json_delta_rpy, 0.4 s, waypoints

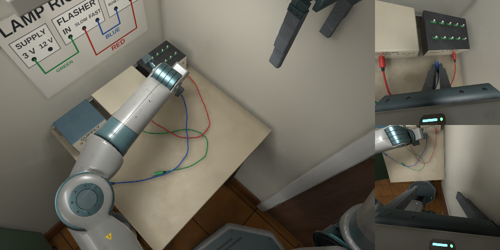R 458 -249 440, 0 0 -100, 0 -100 0, 128. L 747 -117 55, 41 -31 -86, 19 -89 42, 11. Base. Camera 285 141 813, 37 -25 -90, -56 -83 1

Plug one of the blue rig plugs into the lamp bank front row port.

{"right": {"position": {"x": 0.1, "y": -0.6, "z": -0.1}, "rotation": {"roll": 0.1, "pitch": 0.0, "yaw": 0.0}}, "left": {"position": {"x": 7.4, "y": 0.5, "z": -9.2}, "rotation": {"roll": -0.4, "pitch": -0.5, "yaw": -0.1}, "grip": 0.00}, "base": {"forward": 0.2, "left": 0.0, "turn_left": 0.0}}
